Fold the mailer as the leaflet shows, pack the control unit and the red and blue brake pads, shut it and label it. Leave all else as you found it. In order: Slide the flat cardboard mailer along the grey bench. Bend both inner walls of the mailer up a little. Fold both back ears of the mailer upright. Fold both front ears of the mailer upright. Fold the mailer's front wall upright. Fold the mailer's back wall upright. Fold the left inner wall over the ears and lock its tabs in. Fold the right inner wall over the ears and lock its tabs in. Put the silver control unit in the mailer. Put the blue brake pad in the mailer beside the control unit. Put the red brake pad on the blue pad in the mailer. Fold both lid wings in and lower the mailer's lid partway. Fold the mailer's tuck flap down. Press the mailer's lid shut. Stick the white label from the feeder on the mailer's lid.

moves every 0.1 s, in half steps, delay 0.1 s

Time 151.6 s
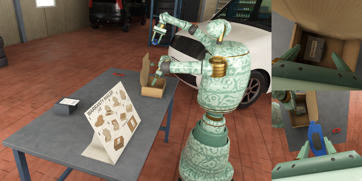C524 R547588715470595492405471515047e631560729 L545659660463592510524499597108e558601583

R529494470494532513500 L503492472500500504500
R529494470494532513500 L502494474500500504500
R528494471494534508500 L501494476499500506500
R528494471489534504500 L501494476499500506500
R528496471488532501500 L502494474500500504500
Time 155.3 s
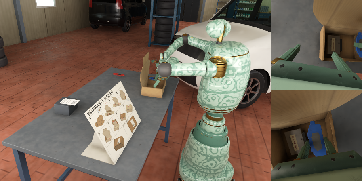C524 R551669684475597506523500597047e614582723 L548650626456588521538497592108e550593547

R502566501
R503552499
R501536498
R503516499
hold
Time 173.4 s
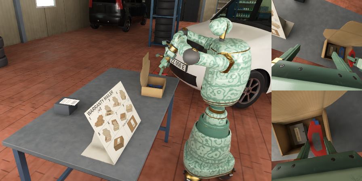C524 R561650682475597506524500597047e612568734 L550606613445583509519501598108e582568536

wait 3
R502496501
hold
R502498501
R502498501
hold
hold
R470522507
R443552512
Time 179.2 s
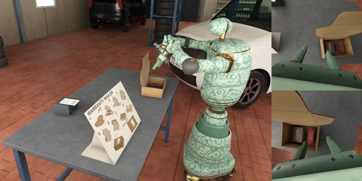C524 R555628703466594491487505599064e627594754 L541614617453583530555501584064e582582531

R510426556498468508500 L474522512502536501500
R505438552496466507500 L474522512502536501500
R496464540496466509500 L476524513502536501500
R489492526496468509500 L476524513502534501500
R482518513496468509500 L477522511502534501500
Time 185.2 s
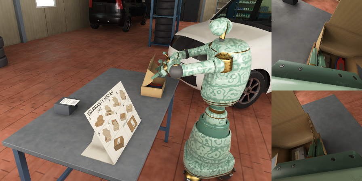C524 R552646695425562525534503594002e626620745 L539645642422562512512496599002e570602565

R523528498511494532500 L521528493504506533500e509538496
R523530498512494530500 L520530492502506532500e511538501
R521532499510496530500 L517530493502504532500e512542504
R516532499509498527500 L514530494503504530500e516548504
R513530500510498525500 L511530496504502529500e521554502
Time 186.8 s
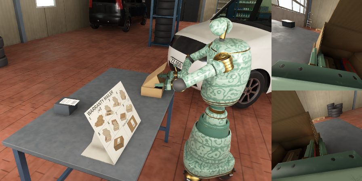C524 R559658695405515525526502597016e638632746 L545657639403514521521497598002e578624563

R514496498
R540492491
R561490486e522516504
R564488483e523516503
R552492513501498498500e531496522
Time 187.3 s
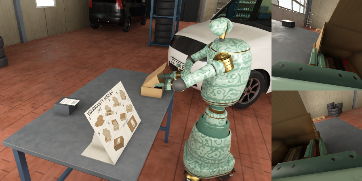C524 R567657693405516525526502597016e642634747 L545657639403514521521497598002e578624563

R529500564501496494500e542452559
R499502596501496485500e542418572
R475500599497498474500e533408564
R458496580494500468500e515416546
R447490552493500465500e492432525
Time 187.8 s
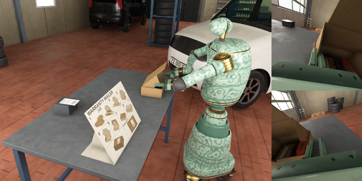C524 R572656709407528522523500597016e651620760 L545657639403514521521497598002e578624563

R446480531491500464500
R455472518490500462500
R467466508492500462500
R481462502492502462500
R489458499490502462500
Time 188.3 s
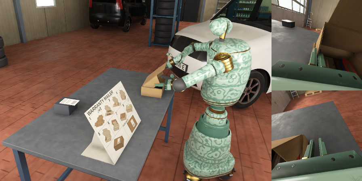C524 R559650717421559519523499597016e646605763 L545657639403514521521497598002e578624563

R494456495490500462500
R497454492492500462500
R501452489492500462500e462446483
R505450480490500462500
R506450470490502462500
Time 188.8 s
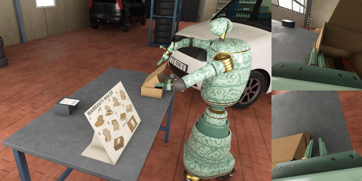C524 R557636715450586512522500597016e635588760 L545657639403514521521497598002e578624563

R508454448491502464500
R509460420494500468500
R510472400496500476500
R511482394496500485500
R513490393498500490500
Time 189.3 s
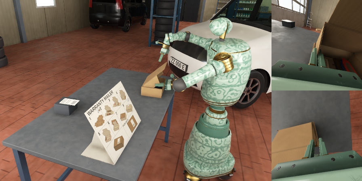C524 R559626698475597506522500597016e621578749 L545657639403514521521497598002e578624563

R513494393498500495500
R520502416
R529512456500500504500
R531524487501500512500
R532536494503500517500
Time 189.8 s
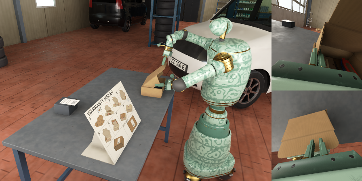C524 R564626674478597506523499597016e611572735 L545657639403514521521497598002e578624563

R528546494505500521500
R521552495505500521500
R510554498504498520500
R499554502504498520500
R489550504505500521500
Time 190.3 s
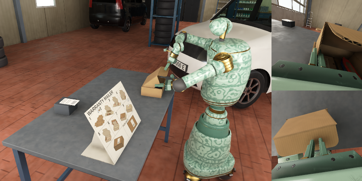C524 R569638673459591510523500597016e611578737 L546658639403515521521497598002e578624563

R481544506506500523500
R476536508505500525500
R470530510505500525500
R466524510506500523500
R462514510508500524500
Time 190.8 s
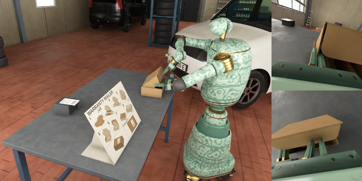C524 R564648675440579514523500597016e610587736 L545658639404516521521498598002e578624563

R464506509506500523500
R470502507504500520500
R487500504501500507500
R513498500497500487500
R530494495496500476500
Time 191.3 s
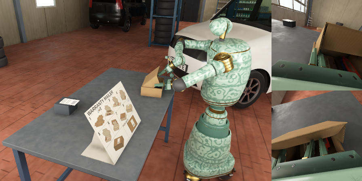C524 R556650676428567517523500597016e609593735 L545657639403516519519499598002e578624564

R533490492496500473500
R525490495495500479500
R517494497496502487500
R509496500499502493500
hold
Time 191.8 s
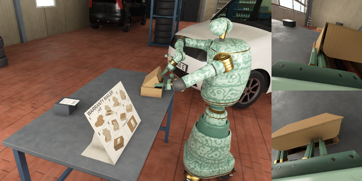C524 R563648675442580514523500597016e610588736 L545657639403516519519499598002e578624564

hold
R500500500 L504500502504502500514
hold
L504500500502504501500
hold
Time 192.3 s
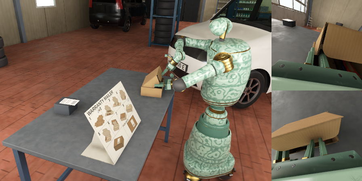C524 R564648675443581514523500597016e610587736 L545657639403516520520498598016e578624564

L505500498
L528496494
L553490488e527542482
L564488487
L557490479500498500500
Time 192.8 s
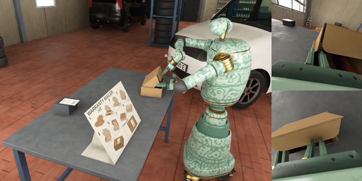C524 R564648675443581514523500597016e610587736 L552656638404516521521498598016e581628561

L521496448497496496500
L481502417494494490500e501462427
L450502417494494481500e487428424
L433500433494496472500e482414433
L428494460493498465500e480414454
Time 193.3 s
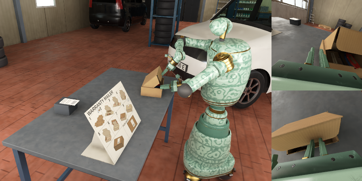C524 R564648675443581514523500597016e610587736 L553656623405525517518499598016e583624547

L433488487494500463500e480420477
L445480502498500463500e483428489
L460472509501502462500
L473466509505502462500
L484462510507502463500
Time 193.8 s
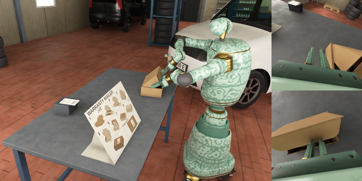C524 R564648675443581514523500597016e610587736 L537652619418556516518497598016e579603540

L489460513507504463500
L493462519507504463500
L496466530507504463500
L499468542507504463500
L504470558507506463500
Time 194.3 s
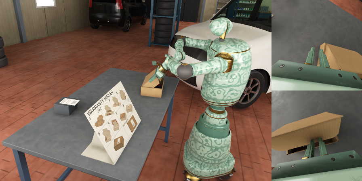C524 R564648675443581514523500597016e610587736 L533641624443579523518484597016e577591540

L509474572509508464500
L511476577509508464500
L513478578506510465500
L529494572507510468500
R499500502500498500500 L541510561507508472500
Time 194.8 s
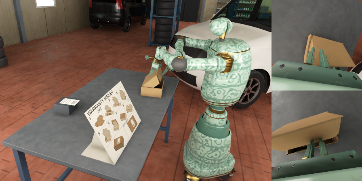C524 R564648675443581514523500597016e610587736 L536634643475591532517472594016e571585556

R493502510500494500500 L538518532504504482500
R489506517500490500500 L525518508
R496518513500492500500 L520520496
R503530504 L522524496
R507536499 L522526496
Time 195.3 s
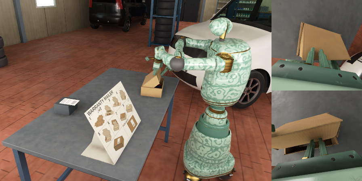C524 R563650677442581511518500598016e612590740 L544638651489593536516466593016e570588561

R507532499500500500500 L521526495
R505520498 L515518496e501502494
R503510499 L508508497
hold
L503502499
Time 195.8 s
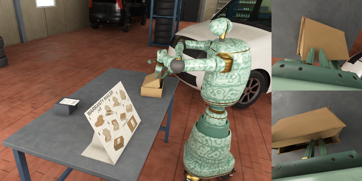C524 R564657677443581510517500598016e612595740 L548644650488593536516466593016e570590560

hold
hold
R501512498 L510514498
R505522498 L517526497
R507518499 L515526496
R510508498 L513520497
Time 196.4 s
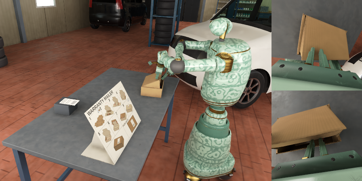C524 R565660677443581510517500598016e612597739 L550647650489593536517466593016e570591559

R525494495 L511516496
R539478497 L508514497
R538468517 L508518497
R532466543 L510526498
R520470568 L510532498
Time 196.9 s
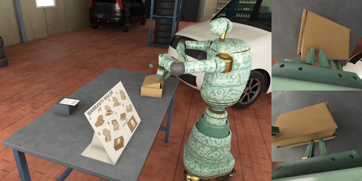C524 R572657678442581510517500599016e614595742 L552651649489593536516466593016e571594559

R507476584 L510532498
R489486589 L507530499
R478496580 L505528498
R483498547 L504526497
R495498515 L503522499
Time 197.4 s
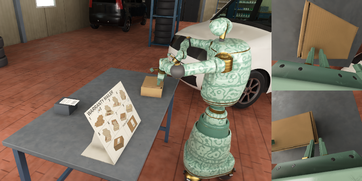C524 R572652699442581510517500599016e632592758 L553660649489593536516466593016e571599558

L503518499
L501516498
hold
hold
hold
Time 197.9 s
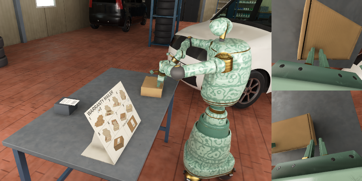C524 R571652701442581510517500598016e634592759 L554663649489593536516466593016e571601559

hold
hold
R501500498
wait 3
L503486499
L503464499
L500442500
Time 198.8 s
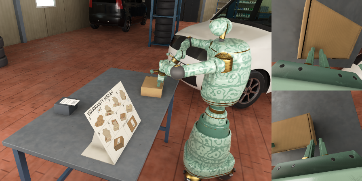C524 R571652701442581510517500598016e634592759 L554661649489593536516466593016e571601559

L500436500
L499452502
R500500500 L499472502
L500488500
hold
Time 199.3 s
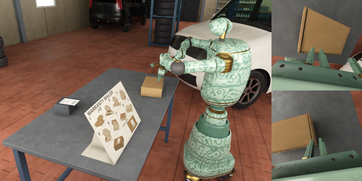C524 R571652701442581510517500598016e634592759 L554649649489593536516466593016e571593558

hold
R499492497 L513464470
R497486496 L524434447
R500488496 L518450460
hold
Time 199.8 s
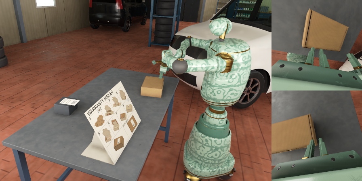C524 R571650700442581510517500598016e633591759 L556641642488593536516466593016e572588552

hold
hold
L503498499
B502504505
B507510514
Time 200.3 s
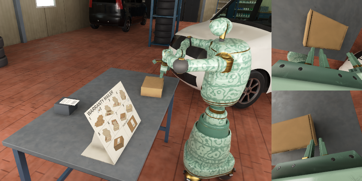C524 R571650700442581510517500599016e633591759 L557640641489593536516466593016e573587550

B512515523
B516520530
R501498498 B519525535
B520527539
B520527540
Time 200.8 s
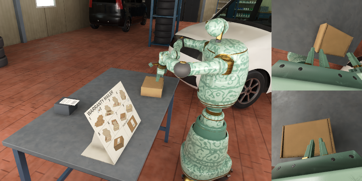C524 R553650679441581504506500600016e612591746 L546640619485593534506466594016e572587533

B519526538
B517523533
B514518526
B510512518
B505506508
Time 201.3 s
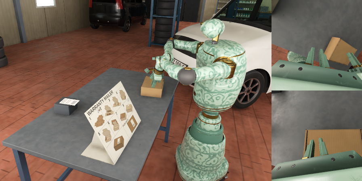C524 R537650653442581497494499600016e585591725 L537640592481593532494466594016e573587509

B502502503
B503500504
B506499506
B508499509
B510499512
